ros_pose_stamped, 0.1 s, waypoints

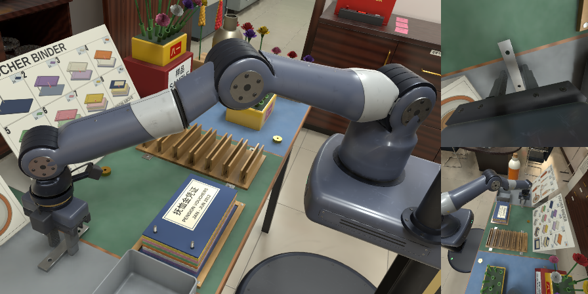R 570 439 14, 0 0 -100, -100 -2 0, 35. Base. Camera 158 784 621, 26 -77 -58, -91 -40 11
pose: {position: {x: 0.5697, y: 0.4390, z: 0.0144}, orientation: {x: 0.713, y: -0.701, z: 0.000, w: 0.002}}
gripper: {position: 0.0350}
base: {forward: 0.0000, left: 0.0000, turn_left: 0.000}

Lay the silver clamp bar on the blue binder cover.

pose: {position: {x: 0.5698, y: 0.4390, z: 0.0147}, orientation: {x: 0.713, y: -0.701, z: 0.000, w: 0.002}}
gripper: {position: 0.0000}
base: {forward: 0.0002, left: 0.0001, turn_left: 0.001}
